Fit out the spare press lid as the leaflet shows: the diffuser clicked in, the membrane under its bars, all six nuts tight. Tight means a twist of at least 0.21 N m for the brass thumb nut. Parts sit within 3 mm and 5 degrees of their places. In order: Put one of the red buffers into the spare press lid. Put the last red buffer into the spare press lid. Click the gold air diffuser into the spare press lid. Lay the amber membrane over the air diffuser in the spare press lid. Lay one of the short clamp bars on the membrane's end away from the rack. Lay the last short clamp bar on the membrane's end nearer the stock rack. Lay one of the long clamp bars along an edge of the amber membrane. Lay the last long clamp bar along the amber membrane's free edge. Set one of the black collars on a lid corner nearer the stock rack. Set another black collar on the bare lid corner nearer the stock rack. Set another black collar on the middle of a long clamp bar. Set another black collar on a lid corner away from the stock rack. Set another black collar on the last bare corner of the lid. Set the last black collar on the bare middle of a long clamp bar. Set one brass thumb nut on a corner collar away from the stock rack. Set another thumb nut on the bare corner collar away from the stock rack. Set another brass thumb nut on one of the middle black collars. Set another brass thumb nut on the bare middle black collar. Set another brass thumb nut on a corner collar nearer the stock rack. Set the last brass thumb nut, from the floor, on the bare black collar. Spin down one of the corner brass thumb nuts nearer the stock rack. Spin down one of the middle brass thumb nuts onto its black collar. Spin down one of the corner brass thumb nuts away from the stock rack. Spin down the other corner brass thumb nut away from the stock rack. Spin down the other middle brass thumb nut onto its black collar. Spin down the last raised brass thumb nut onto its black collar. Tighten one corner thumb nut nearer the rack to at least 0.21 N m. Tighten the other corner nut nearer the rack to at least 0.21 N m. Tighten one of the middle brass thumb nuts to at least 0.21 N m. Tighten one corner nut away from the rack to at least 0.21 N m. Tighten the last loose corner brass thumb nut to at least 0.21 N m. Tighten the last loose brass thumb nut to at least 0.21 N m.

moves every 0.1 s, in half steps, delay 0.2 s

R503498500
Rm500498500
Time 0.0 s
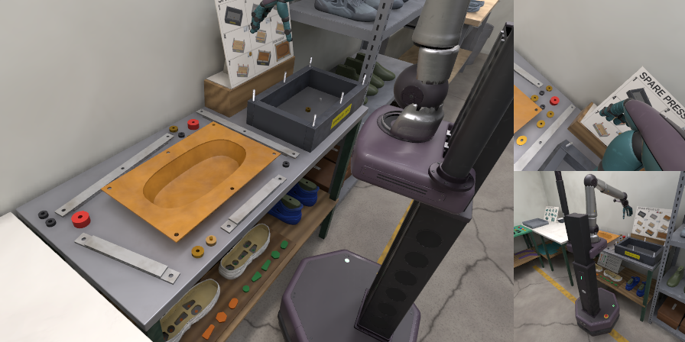C540 R514588512500600500412500547096t515488623i521606624m504606625r487607622l472604602e594502441

Ri498500500m500481499r500489501l500498501
Ri496500500m500456485r500458494l502476507
R502500499i495500500m502446462r502437467l506446496
Rm502461457r503452448l507440467
Ri498500500m502484471l505464455
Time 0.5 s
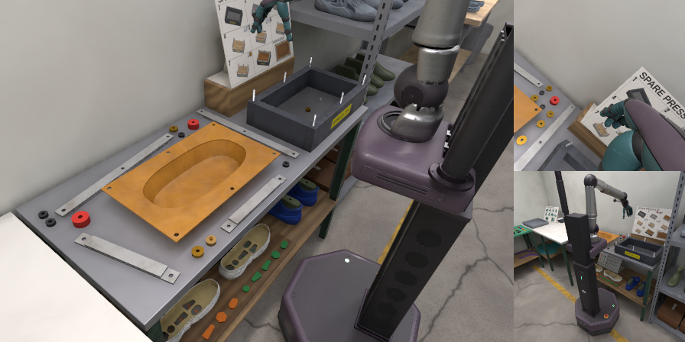C540 R515588512500600500412500547090t515488623i519605624m504582622r487588622l472596606e594502441

Rl501491467
Rm500499494l500501486
Rm500500495r500500498l500501496
R500498500r500500496l500501497
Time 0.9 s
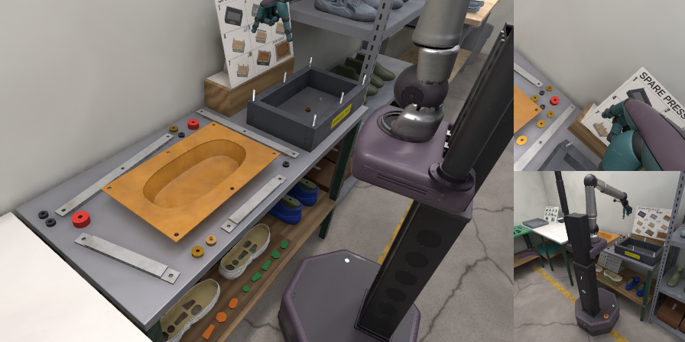C540 R514588512500600500412500547071t515488623i515605624m506543579r490540571l479538565e594502441

R489498499500498500500
R465494496500494500500
R437492491502488499500
R406490483502482499500
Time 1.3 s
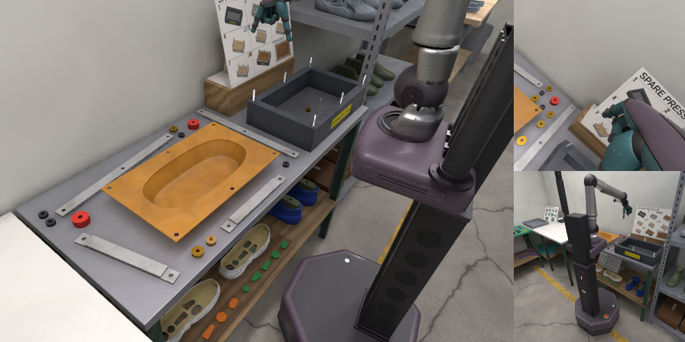C540 R514588512500600500412500547072t515488623i515606624m506543574r490540567l478539560e593502441

R380490471502478499500
R357492456502474499500
R335494436503470500500e406526528
R320500412503466500500e392534518
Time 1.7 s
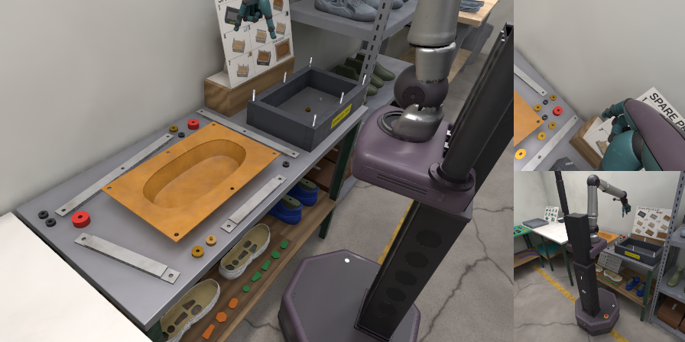C540 R499587509501600501408501538072t515488623i515606624m506543574r490540567l478539560e586503446

R309504384503464500500
R307512357501464502500
R312518332501464502500
R323526311500464503500
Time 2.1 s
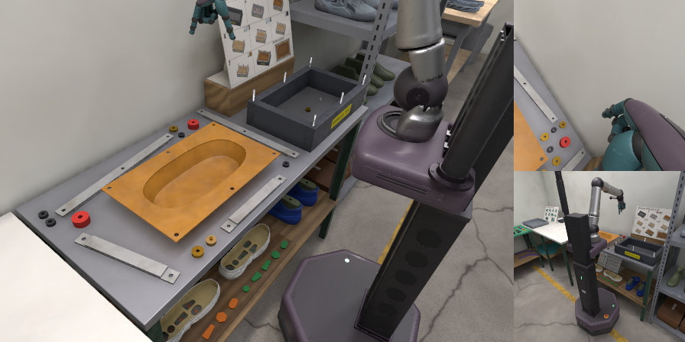C540 R468587495502600502402502519072t515488623i515606624m506543574r490540567l478539560e568509450

R340532294498464501500
R364536288497466503500
R388540285497470503500
R413540296497474503500
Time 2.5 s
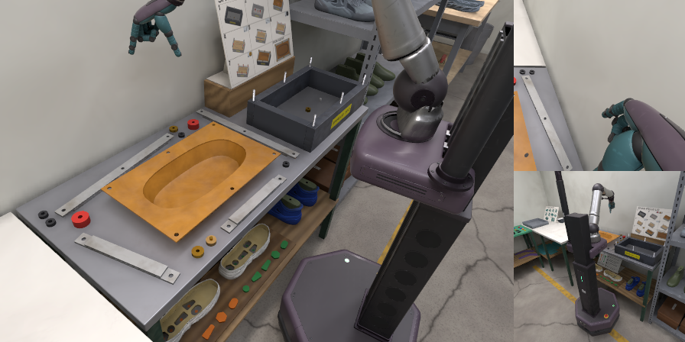C540 R435591464502600503400502497072t515488623i515606624m506543574r490540567l478539560e546521446

R436538310497476503500
R455534333497480503500
R470530360497484503500
R482524392497488503500
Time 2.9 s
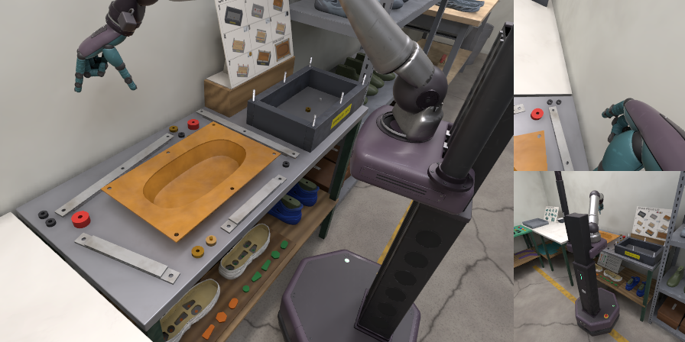C540 R417599427502600502402502480072t515488623i515606624m506543574r490540567l478539560e531535435

R490516427497492503500
R499508462
R501502486498498501500
hold
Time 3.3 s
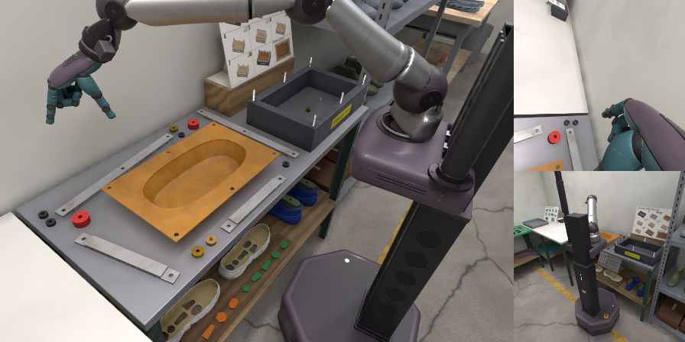C540 R412604406501600500404501471072t515488623i515606624m506543574r490540567l478539560e526543427

R503498500
hold
hold
hold
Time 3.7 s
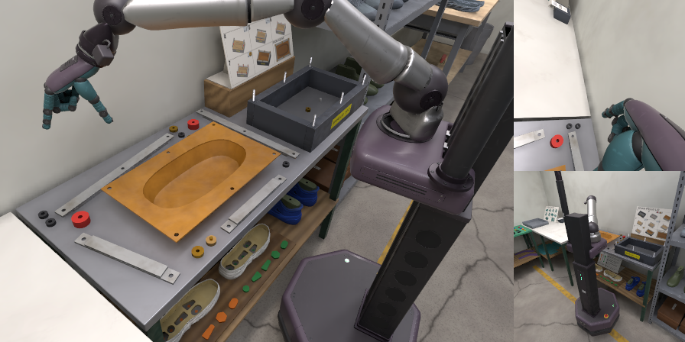C540 R412604404500600500404500471072t515488623i515606624m506543574r490540567l478539560e525544427

R504498502
R507496502
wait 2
R504496502
hold
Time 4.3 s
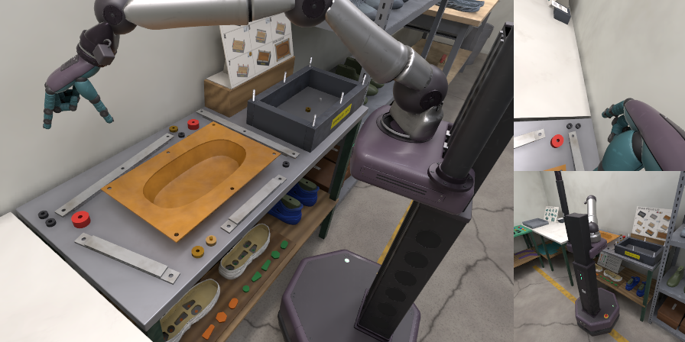C540 R413604404500600500404500471072t515488623i515606624m506543574r490540567l478539560e526543427

hold
R504498502 B499502499
B497511494
B494525486
B490538479
B488547475
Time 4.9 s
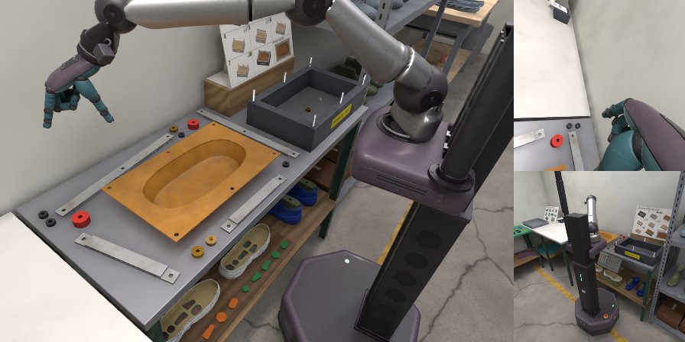C540 R412603404500600500404500471072t515488623i515606624m506543574r490540567l478539560e525543426

B487551472
B488550472
B489544476
B491534481
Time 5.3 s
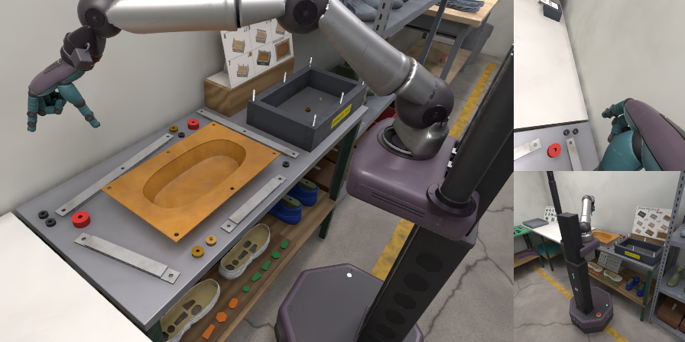C540 R406604399500600500402500478072t515488623i515606624m506543574r490540567l478539560e520543413

B495521488
hold
hold
hold
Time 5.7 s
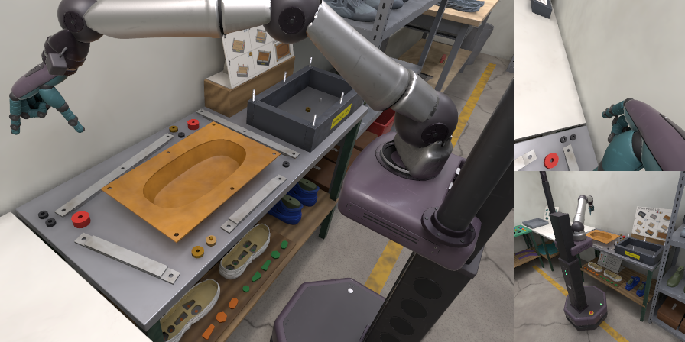C540 R400604396500600500401500484072t515488623i515606624m506543574r490540567l478539560e516543403

hold
hold
hold
hold
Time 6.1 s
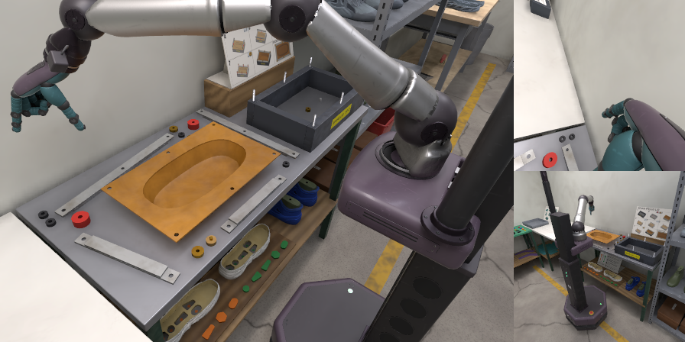C540 R400604397500600500401500484072t515488623i515606624m506543574r490540567l478539560e516543403

hold
R503500500
R503506500e497514500
R504520499e497526500
R504536499e497542500
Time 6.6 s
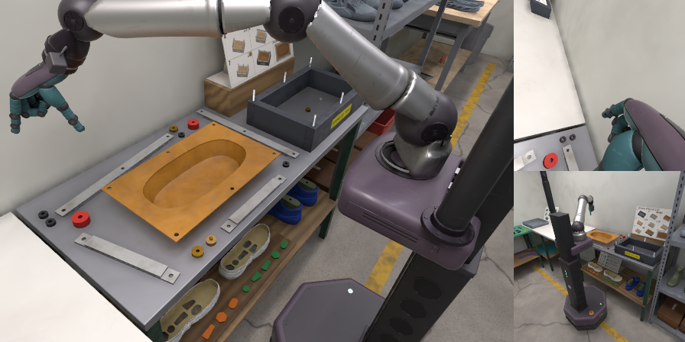C540 R400604396500600500401500484072t515488623i515606624m506543574r490540567l478539560e516543403

R504550502e497552500
R504560502e497558500
R504562502e497558500
R503556500e497558500
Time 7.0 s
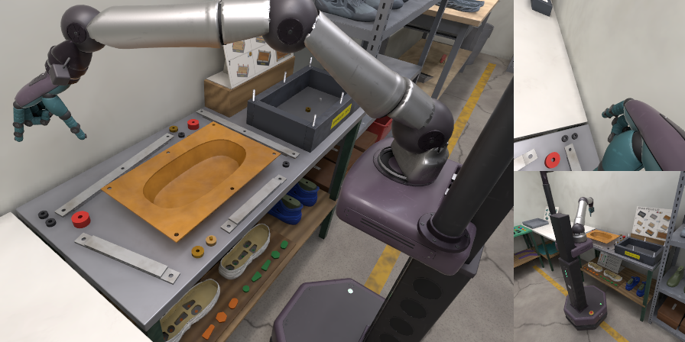C540 R400610396500600500401500484072t515488623i515606624m506543574r490540567l478539560e516549403

R503550500e497556500
R503548500e497554500
R503544500e497552500
R503544500e499550498
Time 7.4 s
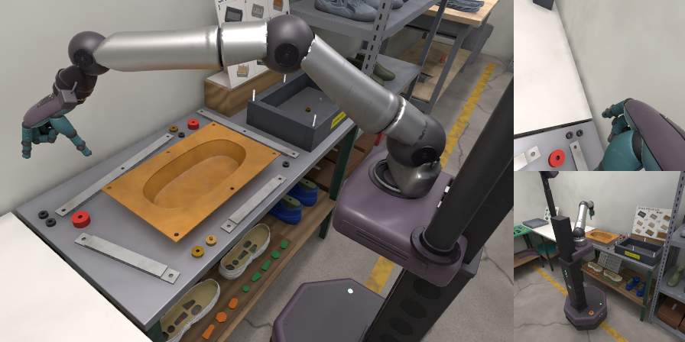C540 R400620396500600500401500484072t515488623i515606624m506543574r490540567l478539560e515558403

R503542500e499550498
R506542500e499550498
R506546500e499554498
R503548500e497556500
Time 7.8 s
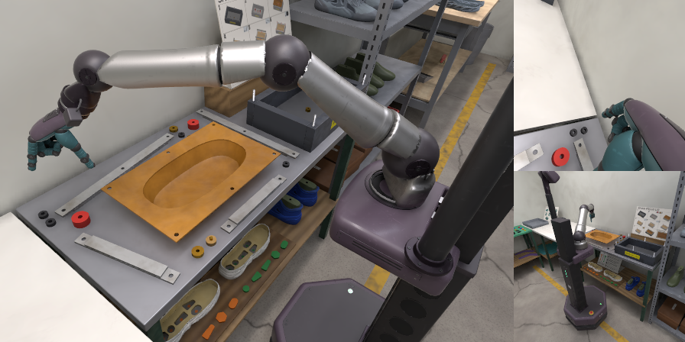C540 R400629396500600500401500484072t515488623i515606624m506543574r490540567l478539560e515567403

R503544500e497554500
R503532500e497550500
hold
hold
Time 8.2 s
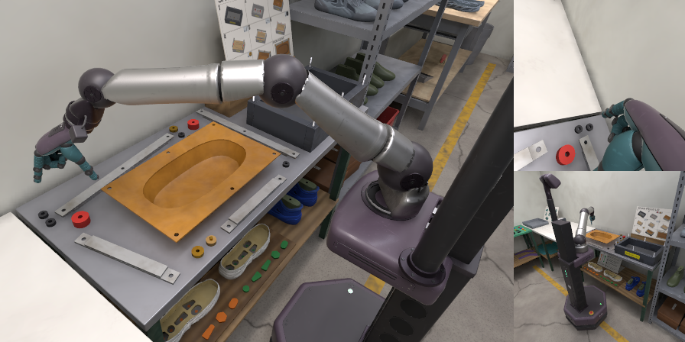C540 R400637396500600500401500484072t515488623i515606624m506543574r490540567l478539560e515575403

R503498500
hold
hold
R503506500t500510502i500490502
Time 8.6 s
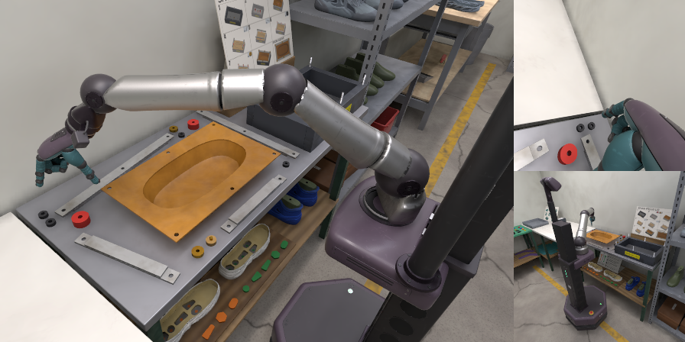C540 R400639396500600500401500484072t515488623i515606624m506543574r490540567l478539560e516579403

R504512502t500512502i500489502
R504518502t500514501i500486501
R504520502t500510500i500489500
R503520500t500508499i500490499
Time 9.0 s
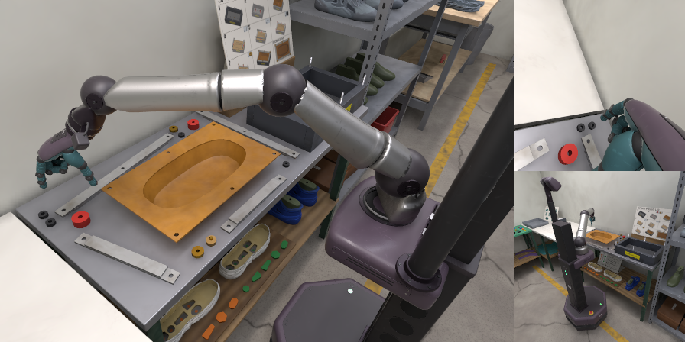C540 R400641396500600500401500484059t515496625i515597626m506543574r490540567l478539560e515579403

R503520500t500509499i500491499
R501520502t500503500i500495500
R501522502t500504500i500497500
R504522502i500497500
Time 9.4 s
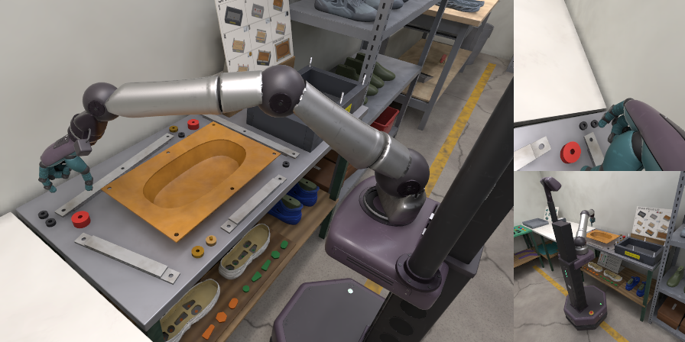C540 R400644396500600500401500484039t515509624i515583625m506543574r490540567l478539560e515580403

R504522502t500513499i500488499m500500498r500501498l501500498
R503520500t500502500i500497500m501500500r500500499l501500500
R503520500i500503500m500500501
R503520500r500500501
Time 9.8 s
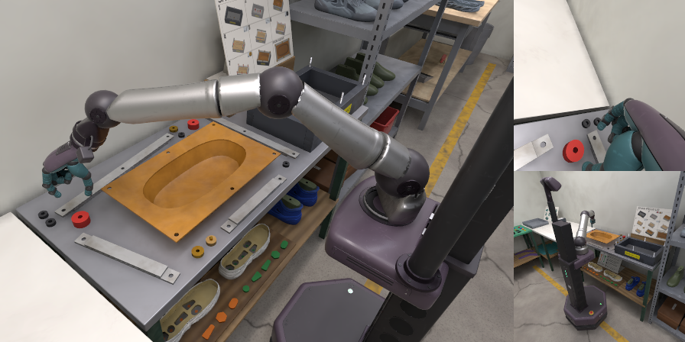C540 R400649396500600500401500484030t515515624i515576625m506543573r490540566l479539559e515581403

R503520500
R503520500
R503520500
R503514500
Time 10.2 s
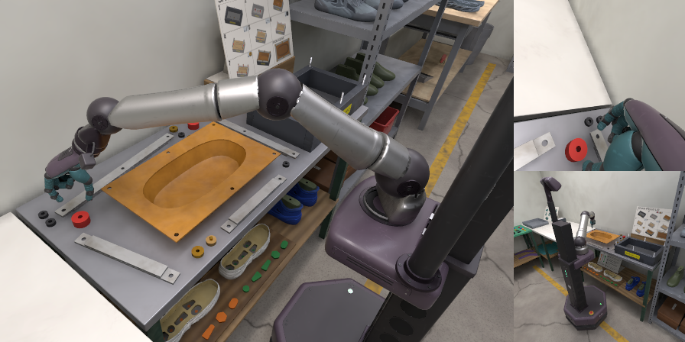C540 R400653396500600500401500484032t515514624i515578625m506543574r490540566l479539560e514582403

hold
hold
hold
R503516500
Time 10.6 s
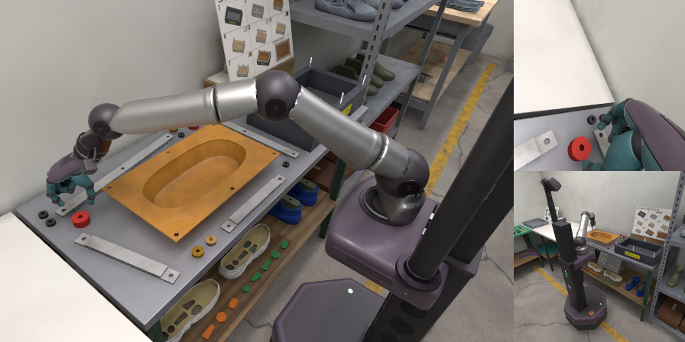C540 R400656396500600500401500484032t515514624i515579625m506543574r490540566l479539560e513583404

R503536500
R502556499
R502560499t500506500i500496500
R504554499
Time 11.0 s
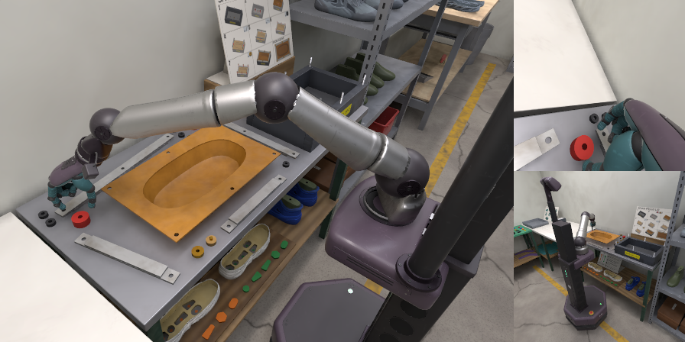C540 R400660396500600500401500484032t515514624i515579625m506543574r490540566l479539560e513584404

R503540500t500506500i500496500
R503522500t500504500i500496500
Rt500504500
Rt500504500i500496500
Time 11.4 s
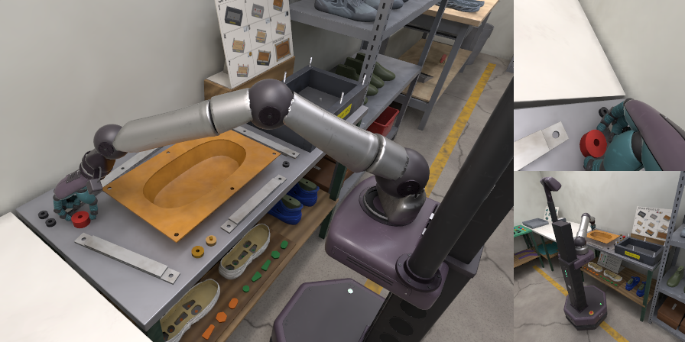C540 R400669396500600500401500484024t515520624i515574625m506543574r490540566l479539560e511587404

Rt500503499i500498500
Rt500508498i500493499m500500498r500500498l500500498
Rt501513497i501487497m500500497r500500497
Rm500500497l500500497
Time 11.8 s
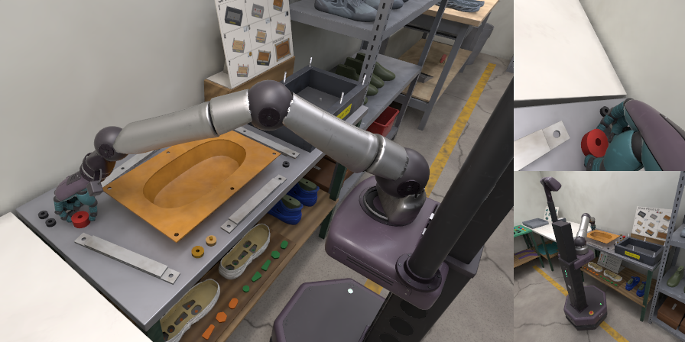C540 R400669396500600500401500484021t515522624i515573625m506543574r490540566l479539560e511588404

R504494502t501513497i502486497m500500497r500500497
R508468503m500500497r500500497l501500498
R515438508m500500497r500500497l501501498
R536414524501502502500m500500497r500500497l500501498
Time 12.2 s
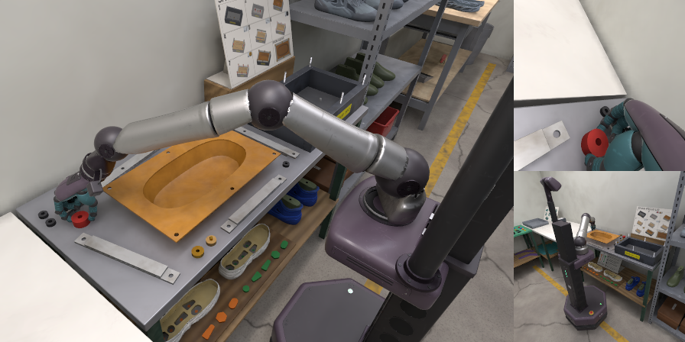C540 R400669396500600500401500484019t516523624i515572625m506543570r490540562l479539556e511588404

R559410542500506500500
R580416560500510500500m500500497r500501497l500500498
R592432571500516500500
R598454582500522500500m500500497l500501498
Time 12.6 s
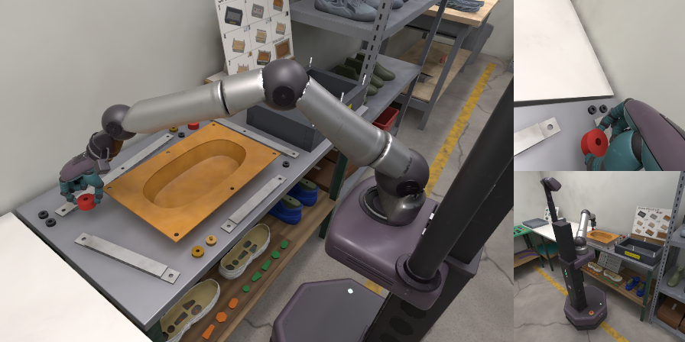C540 R407655401500600500401500486018t516524624i516571625m506544567r491540559l479540554e517577405

R599474589500526500500m500501498r499501499
R599486592500528497500
R600490593500530497500
R600490593502528499500r500501499l500500499
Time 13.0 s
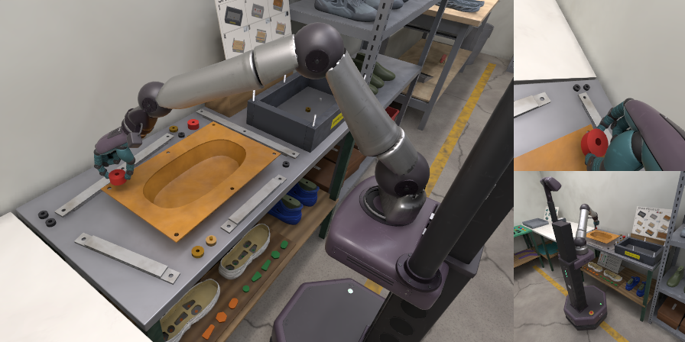C540 R424648415499600500400499500019t516524624i516571625m506544563r490541557l478541552e531561409

R602492595500528500500
R602492595500524500500
R600492593500522500500
R602492592500518500500
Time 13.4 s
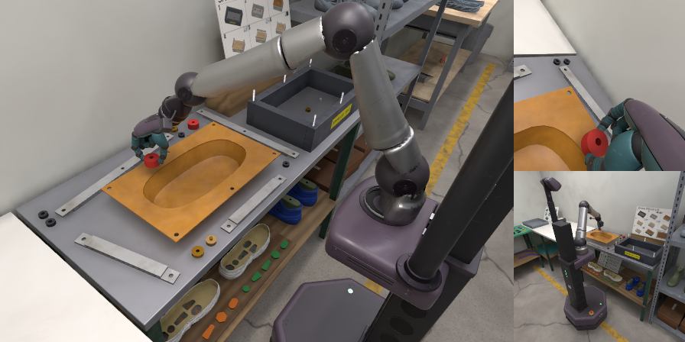C540 R441647432499600500402499517019t516524624i516571625m506544563r490542556l478541551e542552411

R602492592500516497500
R602492592500514497500
R602492592500512500500
R603494591500510500500
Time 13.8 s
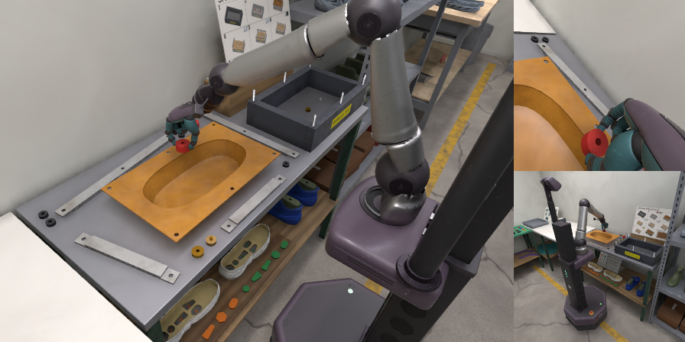C540 R459645448500600500404500528019t516524624i516571625m506544563r490542556l478541551e554546415

R603494591500510500500e555486521
R603494591500510500500e551490517
R602492592500510500500
R602492592500508500500
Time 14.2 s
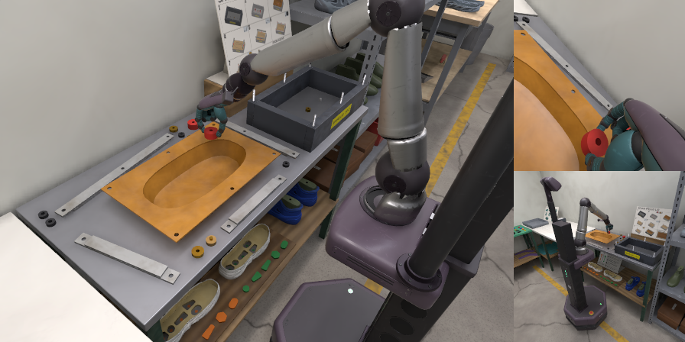C540 R477645465500600500406500535019t516524624i516571625m506544563r490542556l478541551e565543419

R602492592500508500500
R603494591499510498500
R603492591502510499500
R602494589502510499500
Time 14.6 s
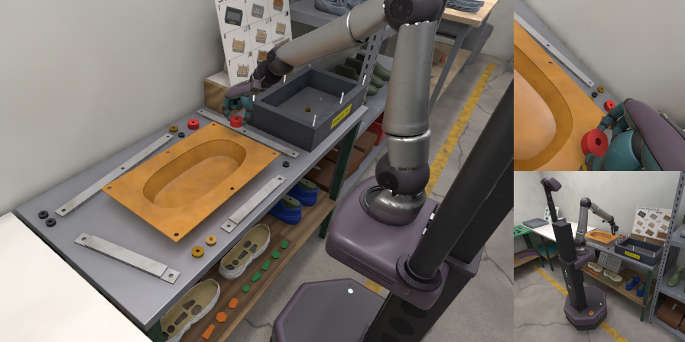C540 R495643481499600500408499540019t516524624i516571625m506544563r490542556l478541551e573542422

R601494590500510500500
R602494592500510500500
R603494591500510500500
R603496591500510500500
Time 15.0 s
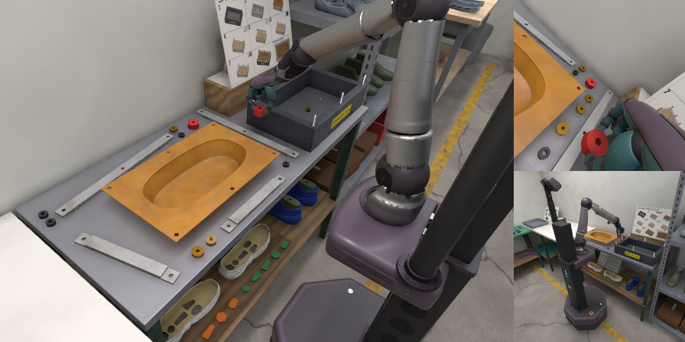C540 R512643497500600500411500545019t516524624i516571625m506544563r490542556l478541551e579542426

R602500589500510500500
R600516586500512500500
R593532581500516500500
R578542567500516500500
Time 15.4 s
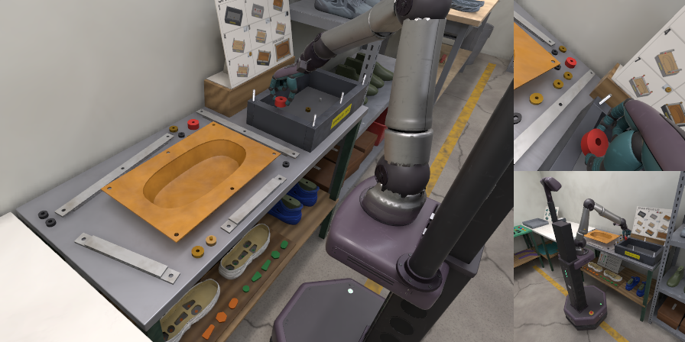C540 R530642513500600500414500551019t516524624i516571625m506544563r490542556l478541551e582543432

R560544552502512499500
R536530530502508499500
hold
hold
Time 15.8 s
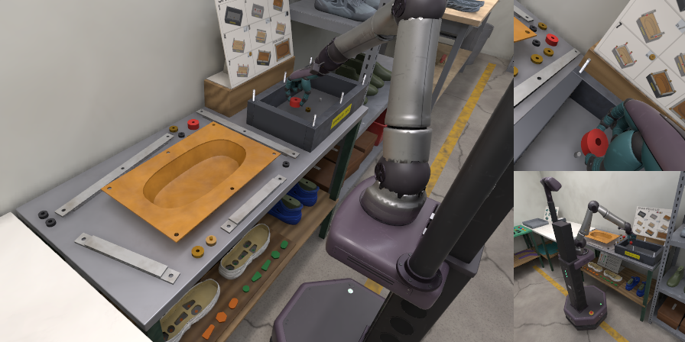C540 R543650525500600500418500558019t516524624i516571625m506544563r490542556l478541551e585547441

hold
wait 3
R499498496
hold
R497500497
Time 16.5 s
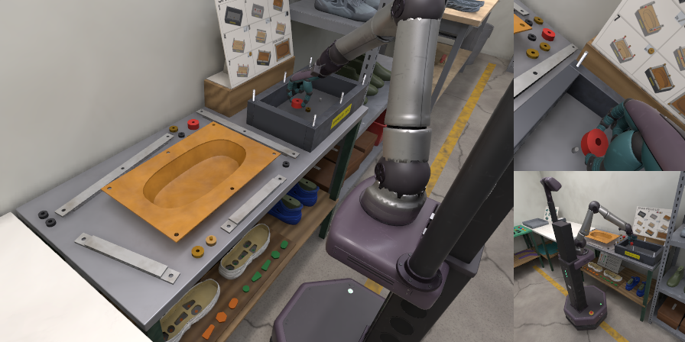C540 R544651526500600500419500559019t516524624i516571625m506544563r490542556l478541551e585548442

hold
hold
hold
R503520495
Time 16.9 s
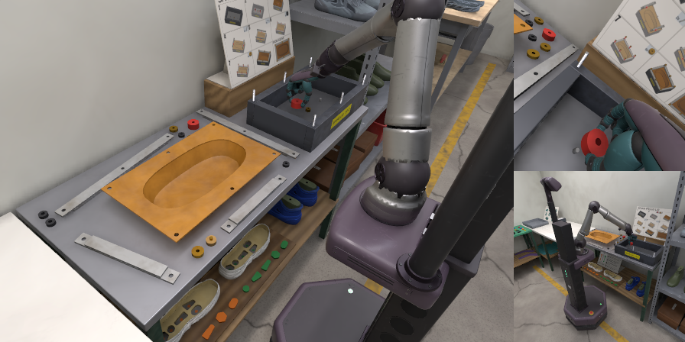C540 R544651526500600500419500559019t516524624i516571625m506544563r490542556l478541551e585548442

R503542492
R503556492
R502552496
R502536496
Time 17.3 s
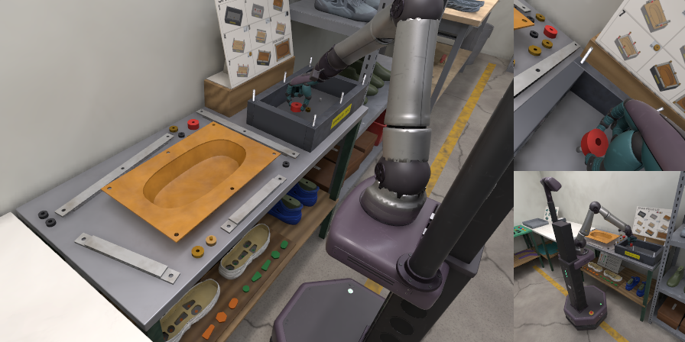C540 R544655525500600500419500559019t516524624i516571625m506544563r490542556l478541551e586549444

hold
hold
hold
hold
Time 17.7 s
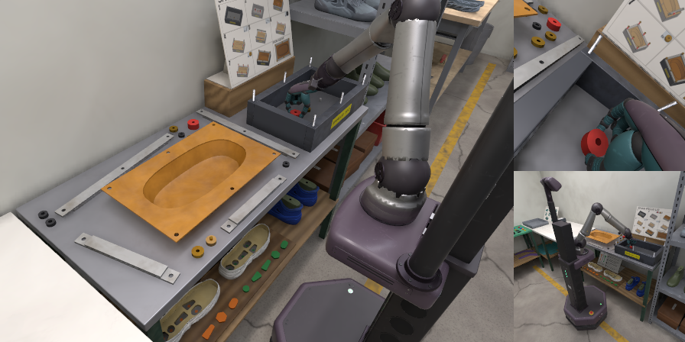C540 R544661525500600500419500559019t516524624i516571625m506544563r490542556l478541551e587551448

R500500500
R500504500
R500508500
R502508499
R502508499
R502510499
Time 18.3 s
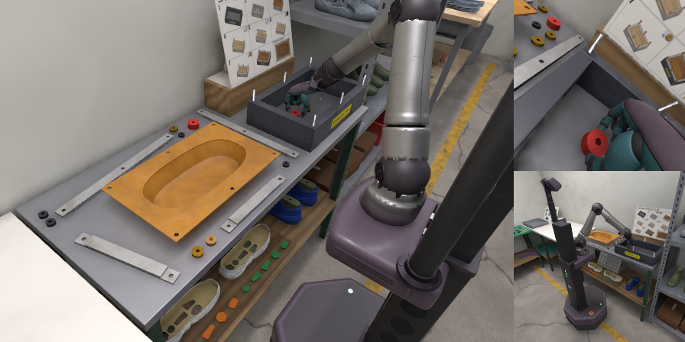C540 R544662525500600500419500559019t516524624i516571625m506544563r490542556l478541551e587552449

R502510499
R502510499
R500510497e495504507
R502510499
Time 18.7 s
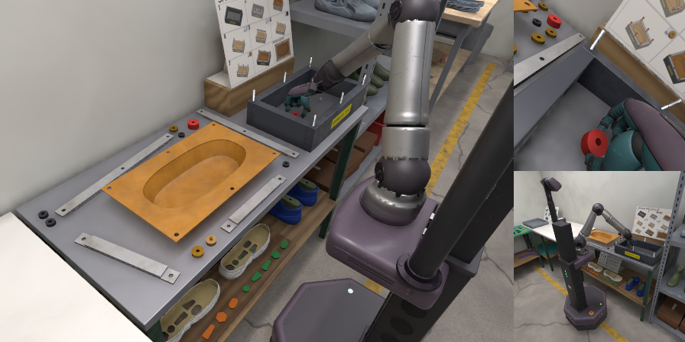C540 R544664525500600500419500559019t516524624i516571625m506544563r490542556l478541551e587552450

hold
R502502499
hold
hold
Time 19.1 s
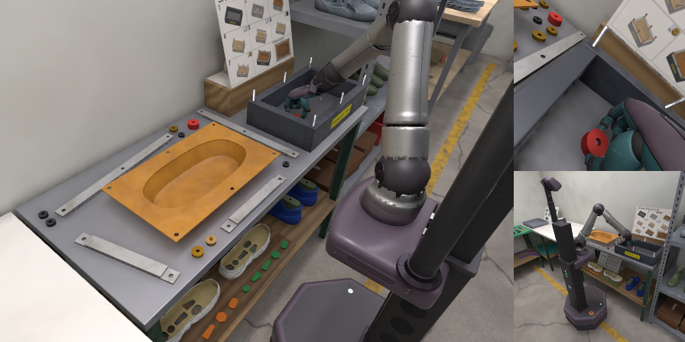C540 R544666525500600500419500559019t516524624i516571625m506544563r490542556l478541551e587553451

Rt500506499i501493499
R502498499t501500500i500499500
Rt500498500i500502500
R502496499t500496500i500504500
Rt500492500i500508500m500499503r500499502l500499501
R500494497t499492500m500500506r500497503l501497503
Ri499504500m500499507r500499506l501498505
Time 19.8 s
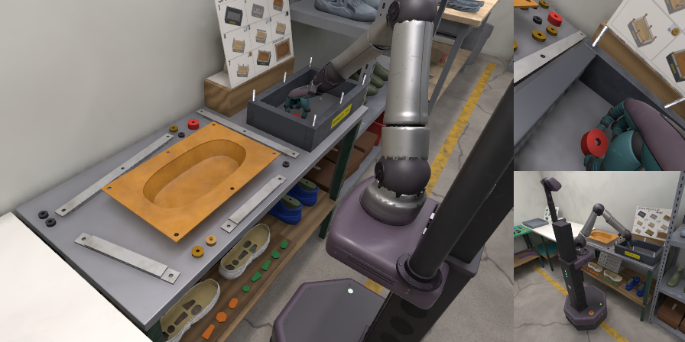C540 R544666525500600500419500559023t516521624i516573625m506544563r490542556l478541551e587553451

R499490498m500500506r500499504
R493468495m500500505r500500503
R484442490r500500502l500500502
R460424474r500500502
